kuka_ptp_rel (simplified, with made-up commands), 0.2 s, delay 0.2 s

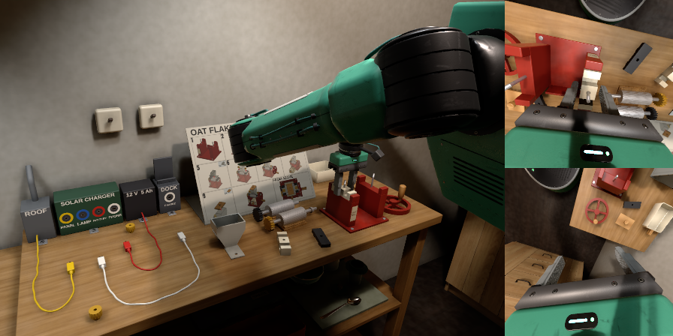R joints 98 55 -96 104 -85 90 -82, 579 -305 1193, 0 0 -100, 76 65 0, 100. L joints 62 18 -83 91 63 -89 82, 546 6 961, -1 1 -100, -18 98 1, 42. Torso joints 811. Base. Camera -281 598 1447, 86 -31 -40, -32 -95 3

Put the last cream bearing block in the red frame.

R: PTP_REL {A1 0.12, A2 0.00, A3 0.05, A4 0.01, A5 0.09, A6 0.13, A7 0.01}
L: PTP_REL {A1 2.65, A2 0.58, A3 0.73, A4 2.47, A5 2.64, A6 -2.25, A7 1.40}
SET_torso({t1 -1.3})
